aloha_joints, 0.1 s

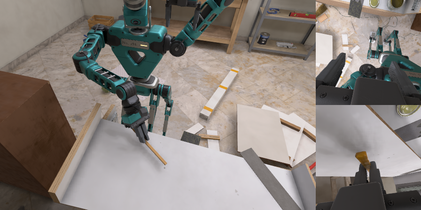R joints 91 -10 -89 55 -99 60 5, 554 196 213, 34 42 -84, -87 48 -11, 10. L joints 10 144 36 94 -23 115 -145, 237 253 560, 0 0 -100, 0 -100 0, 94. Torso joints 118. Camera 976 353 846, -69 -17 -70, -26 96 3
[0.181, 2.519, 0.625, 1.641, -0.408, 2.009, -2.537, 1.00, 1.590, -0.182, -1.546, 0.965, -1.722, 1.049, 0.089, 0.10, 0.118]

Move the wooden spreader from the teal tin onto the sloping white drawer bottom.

[0.181, 2.520, 0.625, 1.640, -0.408, 2.009, -2.537, 1.00, 1.585, -0.179, -1.549, 0.969, -1.726, 1.045, 0.092, 0.00, 0.118]
